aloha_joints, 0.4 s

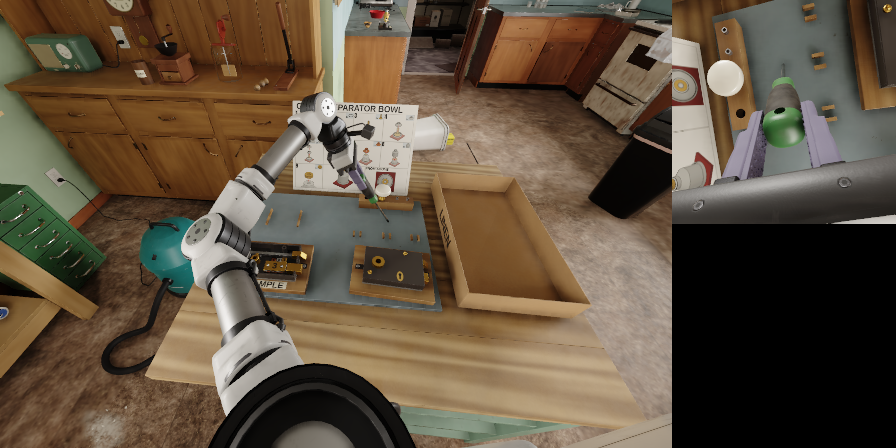R joints -26 80 67 79 80 93 54, 799 -207 174, -14 -48 -87, -96 28 0, 31. Torso joints 641. Base. Camera 248 -17 613, 67 -14 -73, -21 -98 0
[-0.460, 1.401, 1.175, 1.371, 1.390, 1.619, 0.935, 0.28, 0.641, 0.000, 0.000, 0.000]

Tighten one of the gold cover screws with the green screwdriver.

[-0.440, 1.487, 1.125, 1.338, 1.329, 1.674, 0.883, 0.20, 0.642, 0.000, 0.000, 0.000]
